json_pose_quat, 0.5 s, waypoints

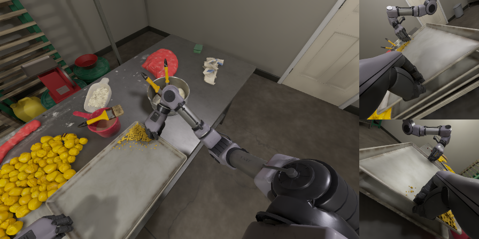R 490 -232 112, 0 18 -98, -3 98 18, 2, tips 14 35 125, 21 52 126, 5 52 125, -11 51 122, -28 48 109. L 479 223 111, 1 -19 -98, -2 98 -19, 2, tips 15 -36 124, 21 -53 126, 5 -53 125, -11 -52 122, -28 -49 109. Base. Head -51 56. Camera 204 -55 732, 35 -43 -83, -78 -63 0
{"right": {"position": [0.490, -0.232, 0.112], "rotation": [0.000, 0.013, -0.996, -0.089], "gripper": 0.002, "thumb": [0.014, 0.035, 0.125], "index": [0.021, 0.052, 0.126], "middle": [0.005, 0.052, 0.125], "ring": [-0.011, 0.051, 0.122], "little": [-0.028, 0.048, 0.109]}, "left": {"position": [0.479, 0.223, 0.111], "rotation": [0.003, -0.011, 0.995, -0.094], "gripper": 0.002, "thumb": [0.015, -0.036, 0.124], "index": [0.021, -0.053, 0.126], "middle": [0.005, -0.053, 0.125], "ring": [-0.011, -0.052, 0.122], "little": [-0.028, -0.049, 0.109]}, "base": [0.000, 0.000, 0.000], "head": [-0.890, 0.978]}

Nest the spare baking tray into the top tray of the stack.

{"right": {"position": [0.504, -0.235, 0.078], "rotation": [-0.003, 0.017, -0.996, -0.084], "gripper": 0.000, "thumb": [0.021, 0.077, 0.102], "index": [0.019, 0.027, 0.113], "middle": [0.005, 0.041, 0.119], "ring": [-0.010, 0.045, 0.120], "little": [-0.029, 0.049, 0.109]}, "left": {"position": [0.488, 0.221, 0.077], "rotation": [0.005, -0.017, 0.996, -0.088], "gripper": 0.000, "thumb": [0.023, -0.074, 0.104], "index": [0.019, -0.029, 0.114], "middle": [0.005, -0.042, 0.120], "ring": [-0.010, -0.046, 0.119], "little": [-0.028, -0.048, 0.109]}}
